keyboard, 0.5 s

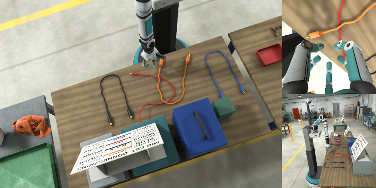R -70 1367 702, 3 100 0, -99 3 -15, 54, tips 0 -35 146, 33 -11 147, 21 28 146, -20 28 147, -33 -10 147. Base. Camera 1490, -9 94 33, 99 10 0

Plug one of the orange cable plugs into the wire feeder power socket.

> d18 r1 w6 i2 q20 l3 x1
